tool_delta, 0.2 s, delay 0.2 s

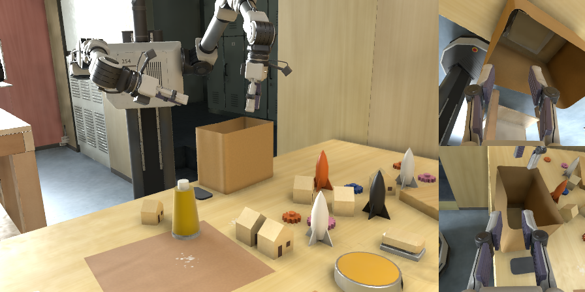R -120 166 1113, 81 41 41, 52 -20 -83, 26. L 98 205 1194, -12 99 3, -36 -1 -93, 44. Camera 1225, -1 27 96, 100 3 0

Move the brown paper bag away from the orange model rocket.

R500500500500500500500 L508484499505501535500
